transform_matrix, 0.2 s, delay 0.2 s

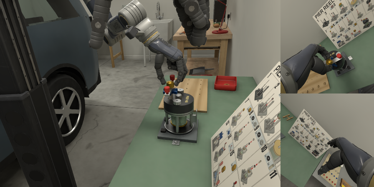R 368 -393 1248, 0 0 -100, 100 0 0, 96, tips 15 -12 123, 21 106 124, 4 106 125, -13 107 122, -28 104 102. L 413 -15 1039, 0 -1 -100, -98 21 -1, 28, tips 15 -26 124, 24 -68 125, 7 -68 125, -10 -40 63, -22 -39 57. Base. Camera 387 -644 1288, -11 90 -42, 99 8 -8
right matrix: 0.000 1.000 -0.003 0.368 1.000 0.000 0.001 -0.393 0.001 -0.003 -1.000 1.248; gripper: 0.096; thumb: 0.015 -0.012 0.123; index: 0.021 0.106 0.124; middle: 0.004 0.106 0.125; ring: -0.013 0.107 0.122; little: -0.028 0.104 0.102
left matrix: -0.213 -0.977 0.002 0.413 -0.977 0.213 -0.014 -0.015 0.013 -0.005 -1.000 1.039; gripper: 0.028; thumb: 0.015 -0.026 0.124; index: 0.024 -0.068 0.125; middle: 0.007 -0.068 0.125; ring: -0.010 -0.040 0.063; little: -0.022 -0.039 0.057
base: 0.000 0.000 0.000

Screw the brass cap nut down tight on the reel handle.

right matrix: 0.000 1.000 -0.003 0.369 1.000 0.000 0.002 -0.393 0.002 -0.003 -1.000 1.248
left matrix: 0.507 -0.862 -0.002 0.414 -0.862 -0.507 0.000 -0.014 -0.001 0.001 -1.000 1.037; ring: -0.010 -0.041 0.066; little: -0.021 -0.039 0.059
